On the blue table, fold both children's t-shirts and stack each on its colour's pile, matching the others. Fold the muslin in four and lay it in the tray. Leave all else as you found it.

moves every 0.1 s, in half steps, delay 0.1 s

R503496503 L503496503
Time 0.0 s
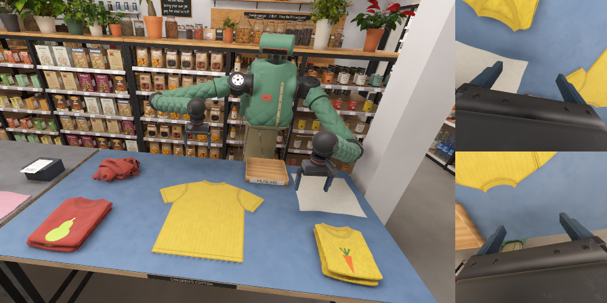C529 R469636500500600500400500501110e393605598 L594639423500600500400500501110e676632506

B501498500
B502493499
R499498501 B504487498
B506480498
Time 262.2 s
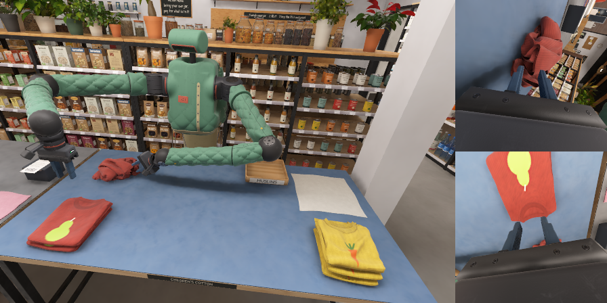C529 R356628415500600500400500509040e283567519 L387664487418550527452413516031e555613465

L493500499
L486502500
L482504502
L479502502
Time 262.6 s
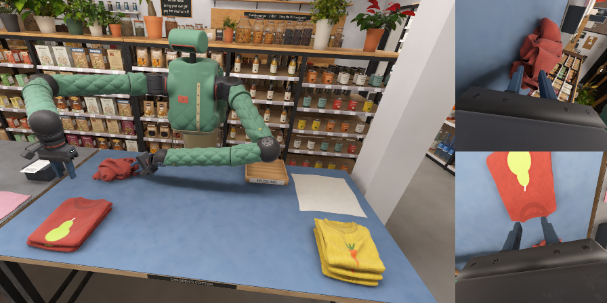C529 R356628415500600500400500509040e283567519 L384665487418550528452413516031e552614465

L476500504
L477498509
L477496511
L480496511500500500497e473502493
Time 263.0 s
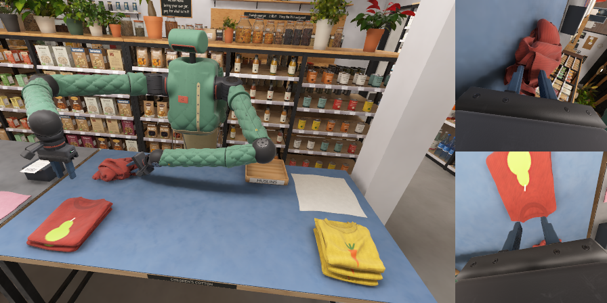C529 R356629415500600500400500509040e283567519 L379666487418550528452414516031e548615464

L483496511500500500508e475504495
L490498507
L497498506
hold
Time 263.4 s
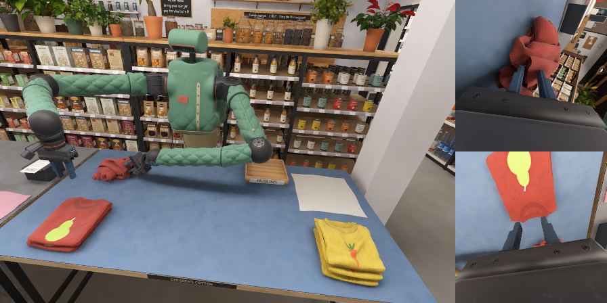C529 R356629415500600500400500509040e283568519 L376666489418550528452414516029e544614462

hold
L501496504500500500492
hold
hold
hold
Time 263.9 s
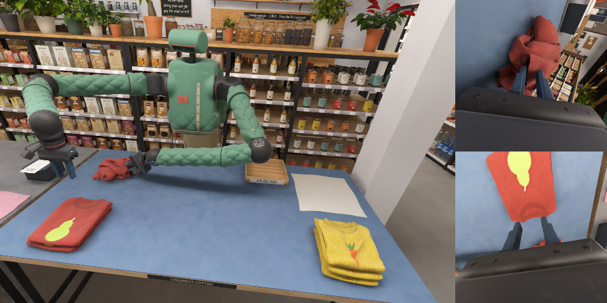C529 R356628415500600500400500509040e283568519 L376666489418550528452413516021e544614462

L501496501500500500492
hold
L501496504
hold
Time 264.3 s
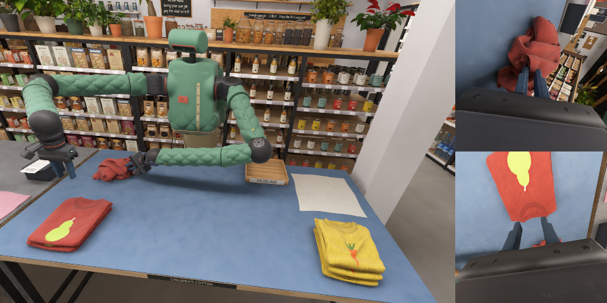C529 R356628415500600500400500509040e283568519 L376665489418550528452413516013e544614462

L501496504499500501494
L500496503499500501494
L500496503500500500495
hold
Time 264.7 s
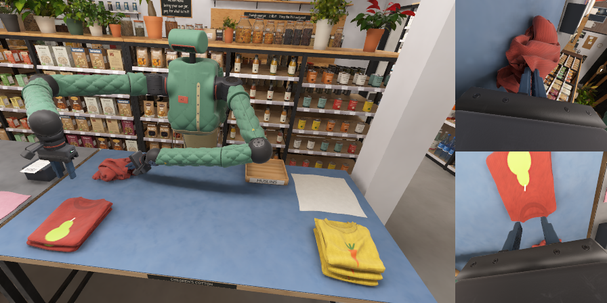C529 R356628415500600500400500509040e283568519 L375665489418550528453413516003e544614462

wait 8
L503492503
L503486503499498499500
L501476504499498496500
L501468504499500496500
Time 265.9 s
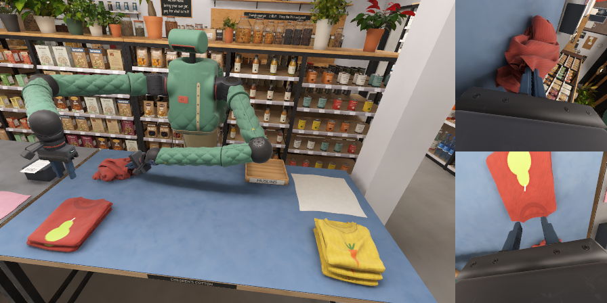C529 R356628415500600500400500509040e283568519 L376664489418551527452414516003e544611462

L503456503500500494500
L503446503499500493500e491458489
L504432501497500492500e491442486
L504426501499498490500e490440487
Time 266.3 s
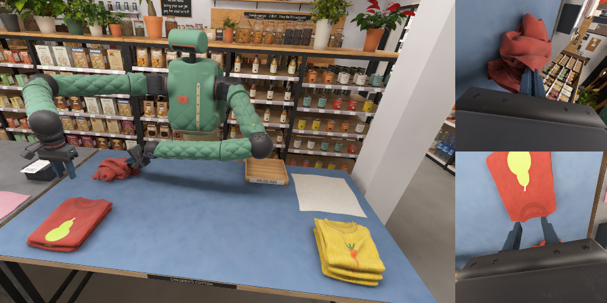C529 R356628415500600500400500509040e283567519 L376654489421555527448416517003e543601459

L506420500500498489500e491438489
L506418500500498489500e493436490
L508422500499498490500e494446494
L513418498499498490500e497446497
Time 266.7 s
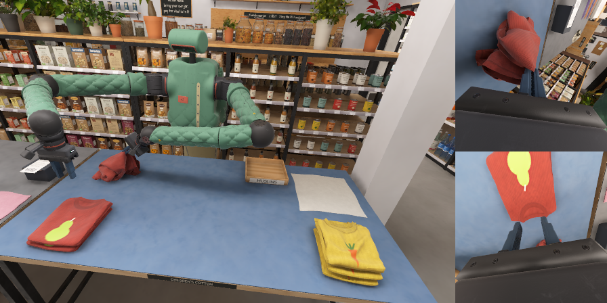C529 R356629415500600500400500509040e283567519 L377638488425561525441421516003e542586457

Re507504490 L518418498500498492500e507448499
Re508506489 L524418496499498493500e514450503
L530420493499498493500e520456506
L534420494500500492500e524456507
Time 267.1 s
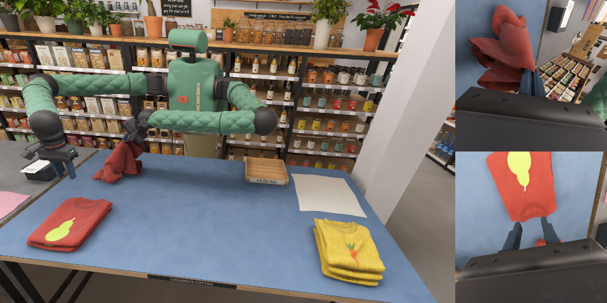C529 R356629415500600500400500509040e283567519 L381621487428566523436425516003e545572458

L540422494500498492500
L542424491500498492500
L544424490500498492500
L545426488500498492500e531466514
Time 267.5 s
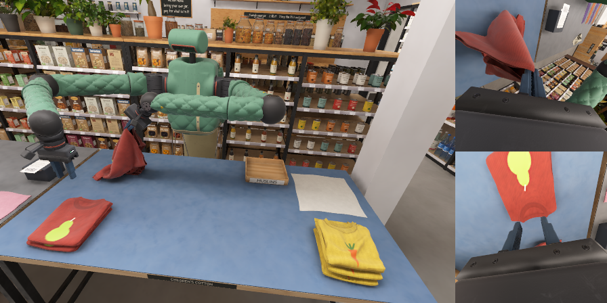C529 R356628415500600500400500509040e283567519 L389604485432570522431429515003e552562461

L547426490500498492500e533464515
L548430488499498493500e534470517
L548434488496498493500
L547432487493496496500
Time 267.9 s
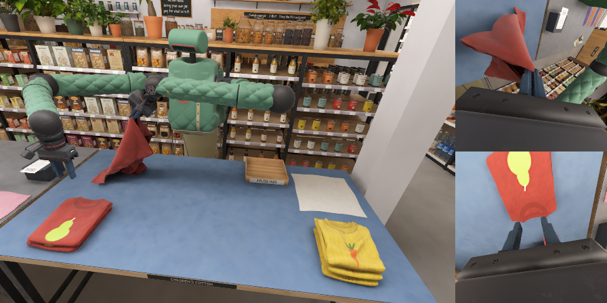C529 R356628415500600500400500509040e283567519 L397591483436573521428432514003e558554464

L545436486489494497500
L548436483489492497500
L551436483489494497500e543472525
L554438483489494497500e543472528
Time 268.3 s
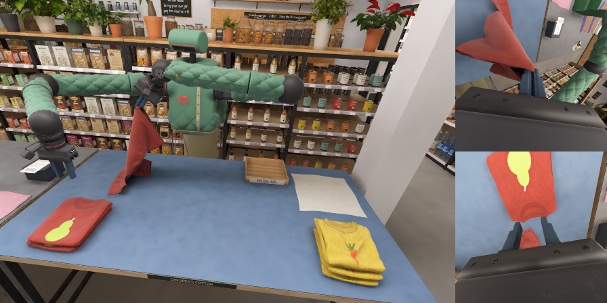C529 R356628415500600500400500509040e283567519 L407577479437576513425436515003e567546470

L556438480487494499500e544476529
L556440480487494499500e544482529
L558442478489494497500e540486528
L562442477489494497500e543488531
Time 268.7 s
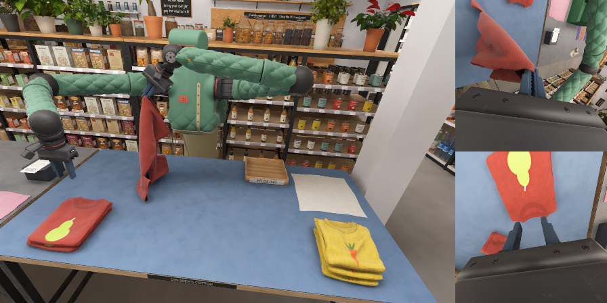C529 R356628415500600500400500509040e283567519 L419565474437578504424438518003e578539477

L563444475489494497500e543490531
L566442475489492497500
L565446477489494497500
L562452477489494497500
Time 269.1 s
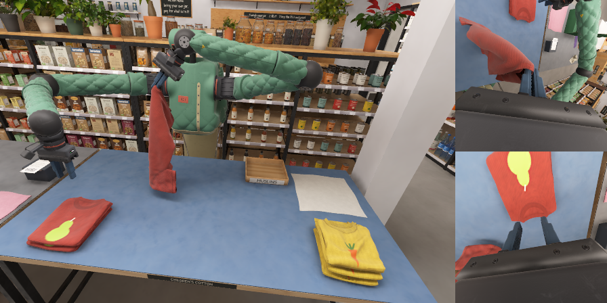C529 R356628415500600500400500509040e283567519 L434551468439579493421441519003e590535487

R501496501 L555458478490494499500
L549464481492496500500e530502524
L541472487493496499500
L534476488
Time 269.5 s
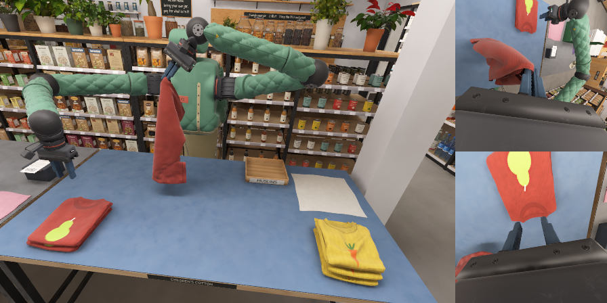C529 R356628415500600500400500509040e283567519 L445544463440579486420443520003e598534494

L521484493496498499500
L514490497
L507494501
hold
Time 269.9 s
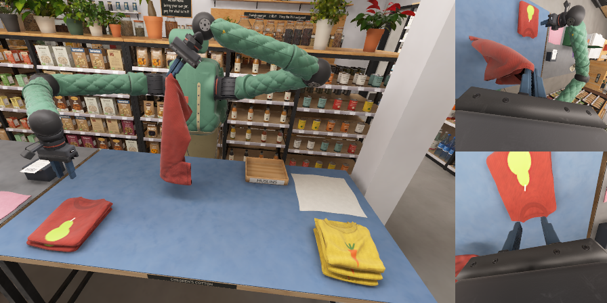C529 R356628415500600500400500509040e283567519 L449541462441579483420444520003e599534495

hold
hold
hold
hold
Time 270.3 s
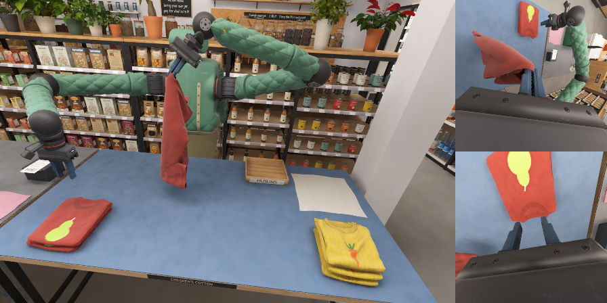C529 R356628415500600500400500509040e283567519 L449541462441579483420444520003e599534495

hold
hold
hold
hold
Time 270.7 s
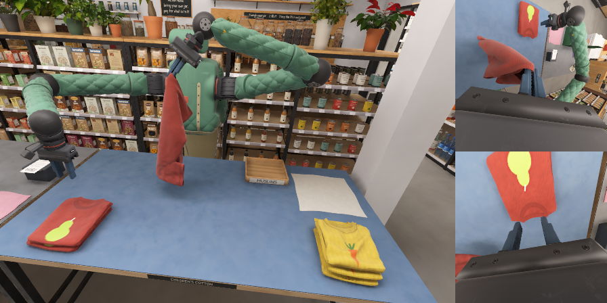C529 R356628415500600500400500509040e283567519 L449541462441579483420444520003e599534495

hold
hold
hold
hold
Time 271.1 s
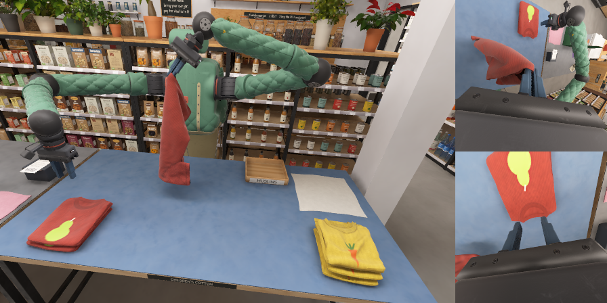C529 R356628415500600500400500509040e283567519 L449541462441579483420444520003e599534495

hold
hold
hold
hold
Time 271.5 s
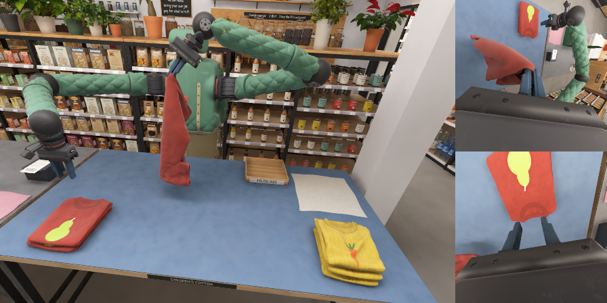C529 R356628415500600500400500509040e283567519 L449541462441579483420444520003e599534495

hold
hold
hold
hold
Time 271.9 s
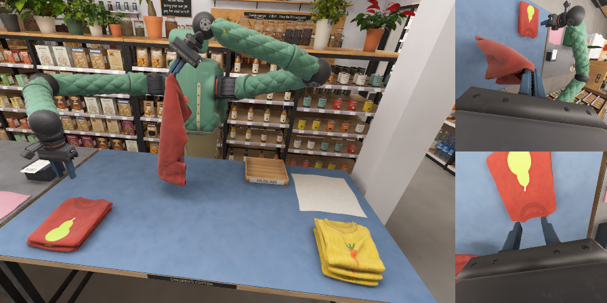C529 R356628415500600500400500509040e283567519 L449541462441579483420444520003e599534495

hold
hold
hold
hold
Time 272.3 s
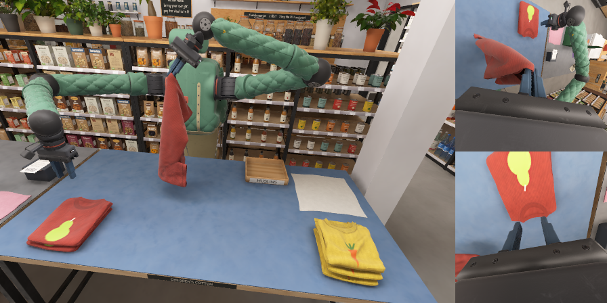C529 R356628415500600500400500509040e283567519 L449541462441579483420444520003e599534495

hold
hold
hold
hold
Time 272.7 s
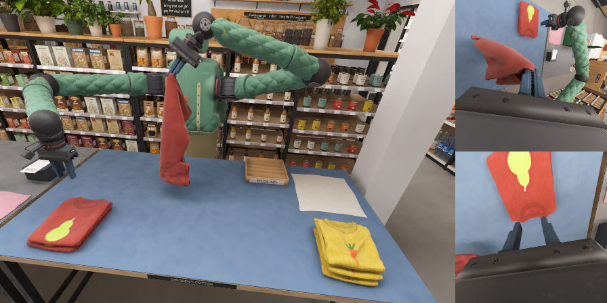C529 R356628415500600500400500509040e283567519 L449541462441579483420444520003e599534495

hold
hold
hold
hold
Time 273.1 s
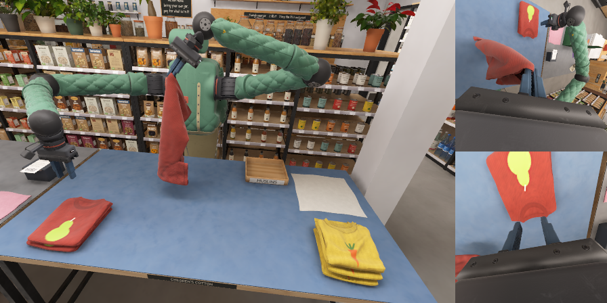C529 R356628415500600500400500509040e283567519 L449541462441579483420444520003e599534495

hold
hold
hold
hold
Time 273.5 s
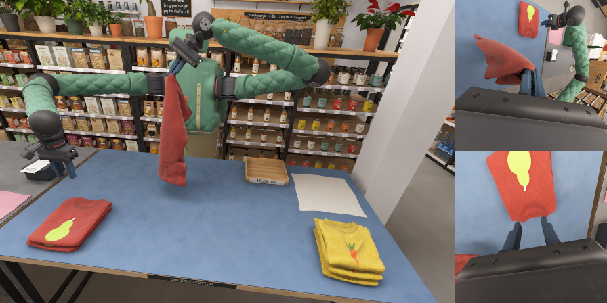C529 R356628415500600500400500509040e283567519 L449541462441579483420444520003e599534495

hold
hold
hold
hold
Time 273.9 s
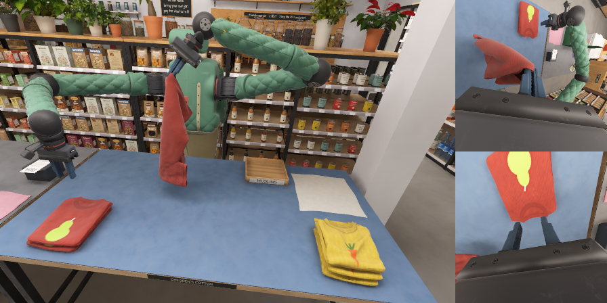C529 R356628415500600500400500509040e283567519 L449541462441579483420444520003e599534495

hold
hold
hold
hold
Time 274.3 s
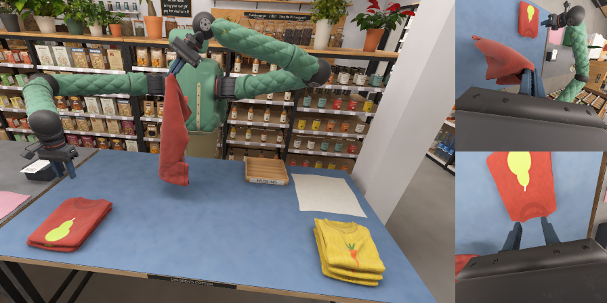C529 R356628415500600500400500509040e283567519 L449541462441579483420444520003e599534495

hold
hold
hold
hold
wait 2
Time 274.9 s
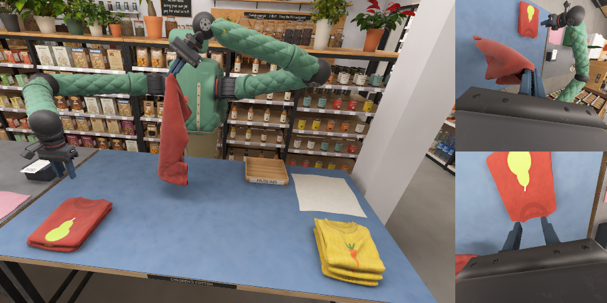C529 R356628415500600500400500509040e283567519 L449541462441579483420444520003e599534495

hold
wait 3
R503496503501502499500
R503494503 L503498500500498500500
R506492503503506497500 L503498497500494500500
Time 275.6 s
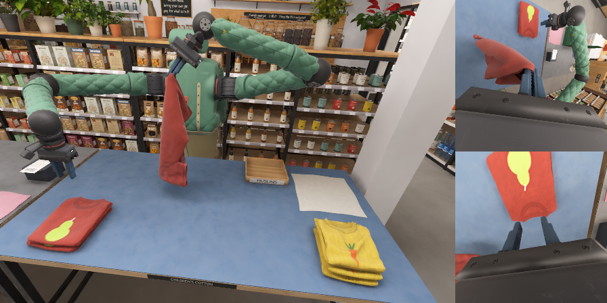C529 R356628415501600501400501510040e283567519 L449541461441579483419444520003e599534495

R507490504506508497500 L504496493500492500500
R509488506508512494500 L504494490500490500500
R511486506510514493503 L504496487499488501500
R514482506513518493500 L503496483497486500500
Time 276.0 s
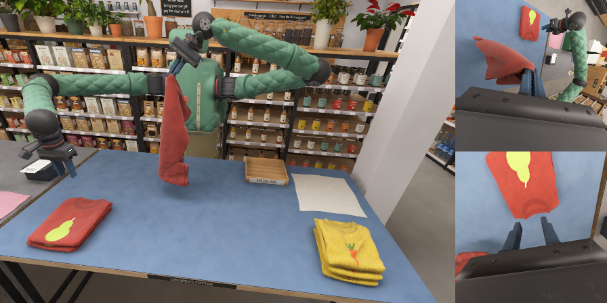C529 R357627415504600505401503517040e284567518 L449541459442579479418444515003e599533495

R518480507514520491500 L504496482499484499500
R520480508515522490500 L504496479500482500500
R521478510515524490500 L504496479500480500500
R526478511515524490500 L504494479500478500500e489486497
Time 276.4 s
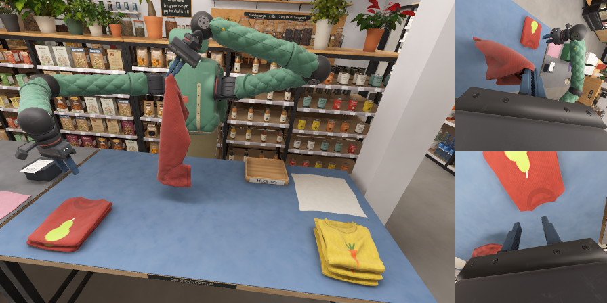C529 R361623417514598516407507535043e286567515 L450541454446579471417444503003e598530496

R527476510517524489500 L504494479500478500500e489486497
R528476511517524489503 L505494477500480500500e489490494
R528476511515522490500 L505494477499480501500e487492493
R530476512517524489500 L505496477499480501500e486492492
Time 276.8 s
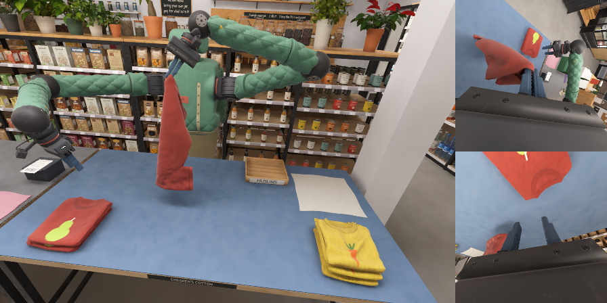C529 R366619418524594523414509550043e287568514 L450540449450579464417444492003e597527496

R530476512517524489500 L505496477500480500500e484492490
R531476511517524489500 L505496477500480500500
R533476512515524490500 L506496480499480499500
R533476512515524490500e511502486 L506494480499480499500
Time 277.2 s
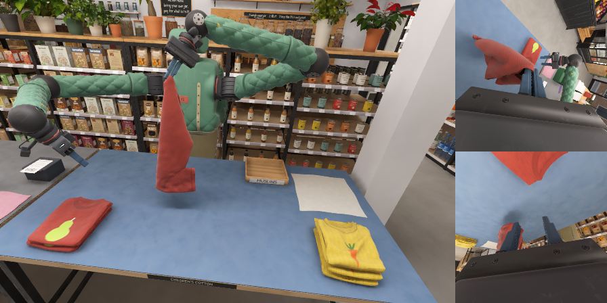C529 R373614420536588530425508566046e287568513 L451540443456579457420444480003e595524496

R533474512517524489503e511502486 L506494480500480500500
R535474512517524489500e510506487 L505496477500478500500
R535476512517522489504 L505496477499480501500
R537474511517524489500 L505494477499480501500
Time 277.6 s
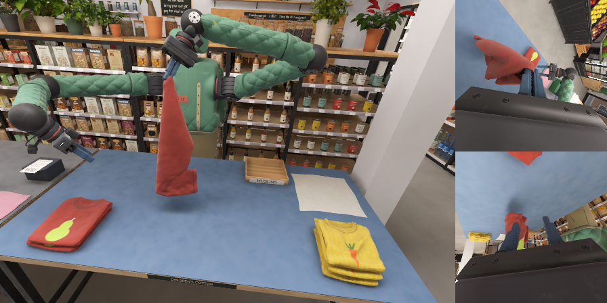C529 R380610423548581533438505579050e287568513 L452540438464579450423444468003e592521496

R538474512515524487500 L507496479500480500500
R538474512511524486500 L507496479500480500500
R538474512508522483500 L506494480500480500500
R543472511506522480500 L506494480500480500500e476488490
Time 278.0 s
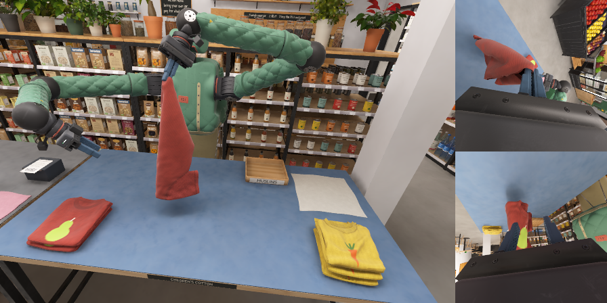C529 R389604425563571530456502590050e285570516 L453539432472579445430444455003e588518495

R544474512504522479500e493516507 L507496479500480500500e476488490
R545472514503522477500e490514513 L507496479499478501500
R548472514503522477500 L508494480499478501500
R550472515504522479500 L508496480500480500500
